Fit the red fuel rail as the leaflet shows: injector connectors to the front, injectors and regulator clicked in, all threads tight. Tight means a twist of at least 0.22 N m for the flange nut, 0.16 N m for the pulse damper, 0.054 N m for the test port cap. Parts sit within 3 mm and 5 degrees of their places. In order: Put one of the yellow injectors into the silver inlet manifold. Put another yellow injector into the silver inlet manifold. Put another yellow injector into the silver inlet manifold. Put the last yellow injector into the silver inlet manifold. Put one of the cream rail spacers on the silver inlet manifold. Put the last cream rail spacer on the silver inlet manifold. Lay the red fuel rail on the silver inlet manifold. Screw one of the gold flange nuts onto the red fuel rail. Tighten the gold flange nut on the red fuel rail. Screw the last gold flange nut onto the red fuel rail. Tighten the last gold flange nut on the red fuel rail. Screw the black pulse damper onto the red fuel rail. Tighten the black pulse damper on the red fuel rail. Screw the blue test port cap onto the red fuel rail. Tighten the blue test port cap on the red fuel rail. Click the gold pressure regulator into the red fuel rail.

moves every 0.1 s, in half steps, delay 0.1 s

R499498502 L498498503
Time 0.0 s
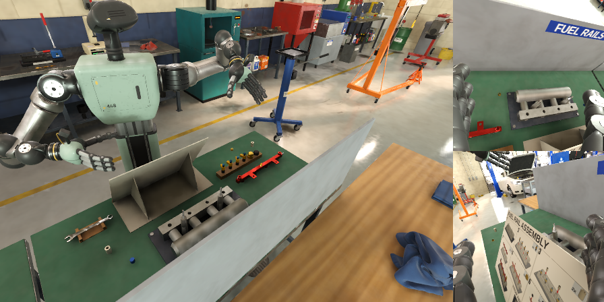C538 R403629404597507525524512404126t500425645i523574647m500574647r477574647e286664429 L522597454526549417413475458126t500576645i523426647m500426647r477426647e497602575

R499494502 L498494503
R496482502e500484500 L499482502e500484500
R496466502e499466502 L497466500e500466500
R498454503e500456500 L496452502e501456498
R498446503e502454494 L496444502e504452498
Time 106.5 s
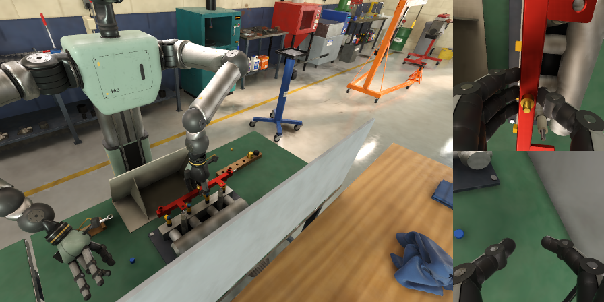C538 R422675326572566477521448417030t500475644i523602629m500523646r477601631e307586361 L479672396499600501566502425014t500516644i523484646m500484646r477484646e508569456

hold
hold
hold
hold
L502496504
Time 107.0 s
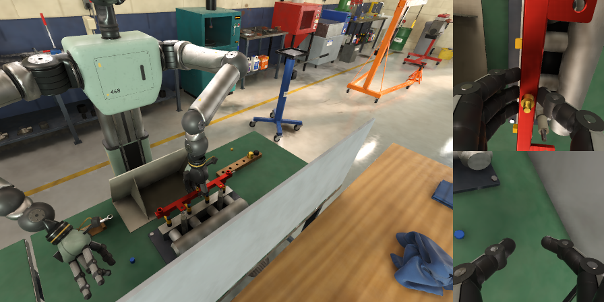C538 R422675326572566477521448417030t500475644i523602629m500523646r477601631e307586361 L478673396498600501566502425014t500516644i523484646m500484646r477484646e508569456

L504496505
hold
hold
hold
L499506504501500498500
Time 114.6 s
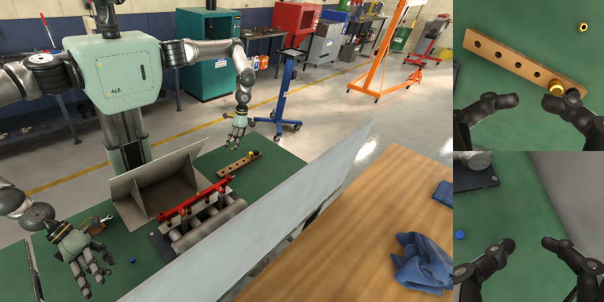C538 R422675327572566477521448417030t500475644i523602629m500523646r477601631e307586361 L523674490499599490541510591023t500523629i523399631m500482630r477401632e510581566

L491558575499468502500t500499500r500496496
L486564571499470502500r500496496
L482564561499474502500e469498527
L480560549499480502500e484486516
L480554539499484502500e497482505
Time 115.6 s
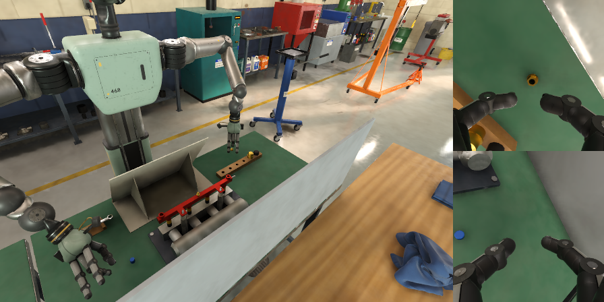C538 R422675327572566477521448417030t500475644i523602629m500523646r477601631e307586361 L517701517500599487502513599024t500522629i523399631m500480630r477402633e497581579

Lr500496496
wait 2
L498498499r500494494
hold
L497498500r500496496
Lr500496496
hold
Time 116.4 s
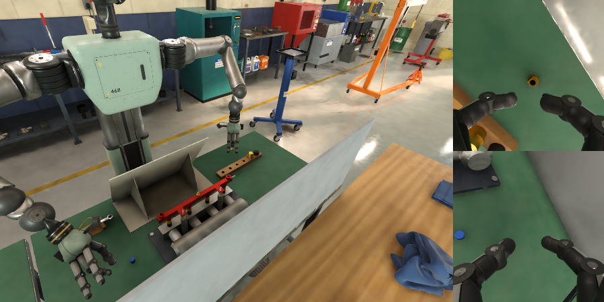C538 R422675327572566477521448417030t500475644i523602629m500523646r477601631e307586361 L517701516500599488503512599024t500522629i523399631m500480630r477401633e497581579

L499502502500496500500r500496496
L499514502500476500500e514498488
L499524502500456500500e523492482
L497528500500448500500e524496480
L500526500500450497500r500496496e523498482
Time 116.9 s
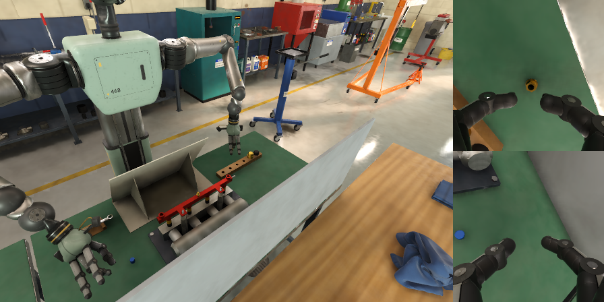C538 R422675327572566477521448417030t500475644i523602629m500523646r477601631e307586361 L517705517502599488480512597024t500522629i523399631m500480630r477402633e500580577

L499524502498468499500e518502481
L498518503
L497514500
L497510500r500494494
hold
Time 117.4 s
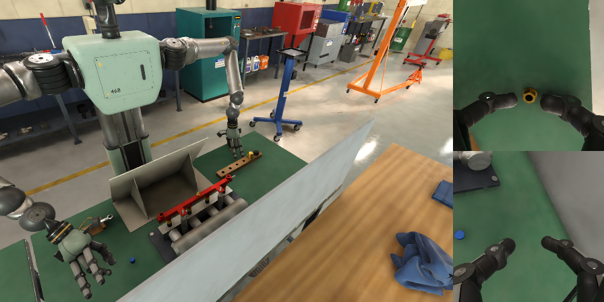C538 R422675327572566477521448417030t500475644i523602629m500523646r477601631e307586361 L517711516505599488462513591024t500522629i523399631m500480630r477402633e504581573

Lr500496496
Lr500496496
hold
Lt500498500i500498498m500502500r500496496
Lt500495500m500505500
L500500503501500498500
Lt500496500m500505500
Lt500497500m500505500
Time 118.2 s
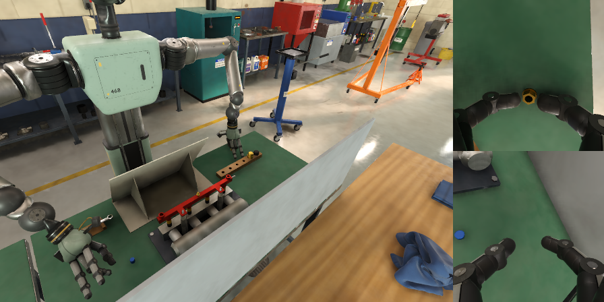C538 R422675327572566477521448417030t500475644i523602629m500523646r477601631e307586361 L517711517506599489462513592016t500518629i523400631m500485630r477402633e504581572

Lt500497500m500505500
Lt500496499m500505500
Lt500501499m500501500
Lt500498498i500499499m500505497r500497497
Lt500495496i500502501m500510493r500499500
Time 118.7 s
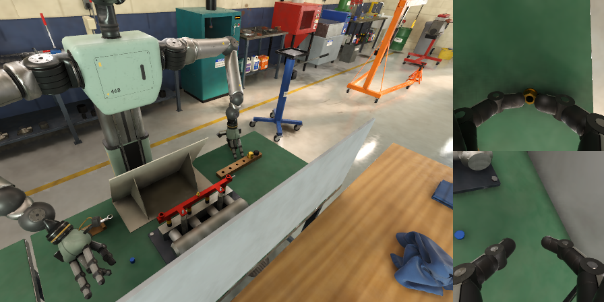C538 R422675327572566477521448417030t500475644i523602629m500523646r477601631e307586361 L517711517506599489462513592010t500516629i523400631m500489631r477402633e504581572

Lt500492495i500505504m500513492r500503502
Li500506505m500511494r500505504
Lt500491495i500505503m500512493r500506505
L500496500i500503502m500512494r500507505
L501480498i500503502r500505503
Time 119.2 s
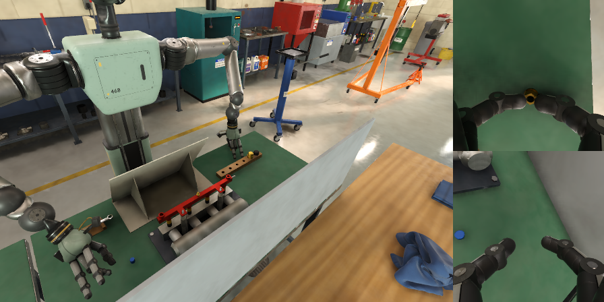C538 R422675327572566477521448417030t500475644i523602629m500523646r477601631e307586361 L517711517506599489462513592008t500515629i523409639m500490629r477407637e504581572

L503462492i500506503r500503502
L509444477i500505503r500504502
L518428461i500504502r500505503
L519420445i500505502r500504502
L516422433502498501500i500504502r500504502
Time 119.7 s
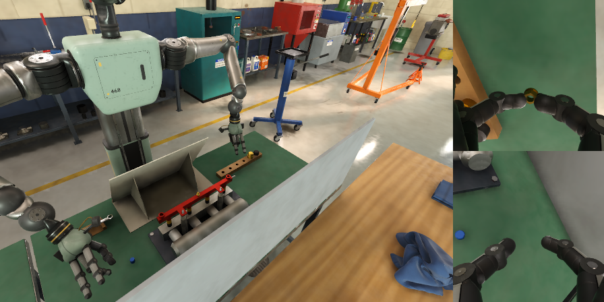C538 R422675327572566477521448417030t500475644i523602629m500523646r477601631e307586361 L520697510506599488462513592007t500515629i523415642m500490630r477415642e501579575

L510424419i500504502
L504432415i500504502r500503501
L497438410500498500500
L491442408m500513492r500503501
L488448406r500503501
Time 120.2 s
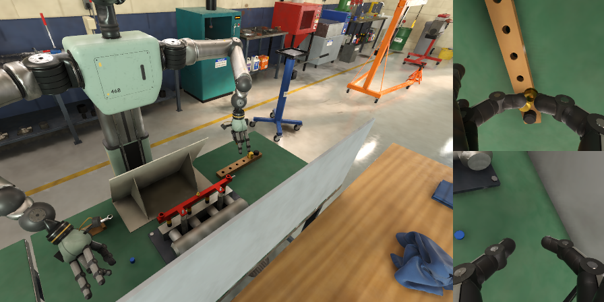C538 R422675327572566477521448417030t500475644i523602629m500523646r477601631e307586361 L522678487506599488460513591007t500515629i523421645m500490630r477420644e510580565

L484452401500498500500
L483458400
L478462399e547492389
L475466397500498500500e540480384
Re504502498 L472468397e531464380
